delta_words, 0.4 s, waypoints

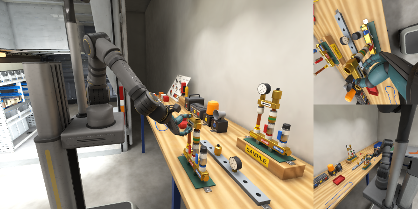R 125 243 595, 81 2 59, 0 100 -3, 39, tips 13 12 104, 19 63 105, 6 63 104. Base. Camera 447, 0 27 96, 100 1 0

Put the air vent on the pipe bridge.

R left 30 up 20 near 19 tipaway 5 cw 10 tipleft 10 open 6t499499500i501504500m499505501 B500500500
